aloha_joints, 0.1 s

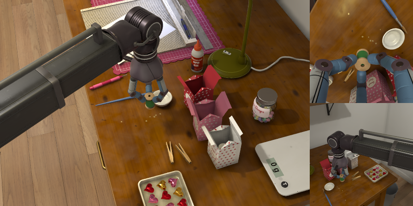R joints -73 162 143 0 -90 15, 265 713 127, 0 0 -100, 53 85 0, 23, tips 0 -17 146, 18 11 146, -18 11 146. Torso joints 643. Camera 695 34 1005, -34 57 -75, 88 48 -4
[-1.278, 0.162, 0.143, -0.002, -1.572, 0.264, 0.16, 0.000, -0.017, 0.146, 0.018, 0.011, 0.146, -0.018, 0.011, 0.146, 0.643]

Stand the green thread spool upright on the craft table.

[-1.278, 0.162, 0.143, -0.002, -1.572, 0.264, 0.06, 0.000, -0.011, 0.143, 0.009, 0.006, 0.142, -0.009, 0.005, 0.142, 0.671]
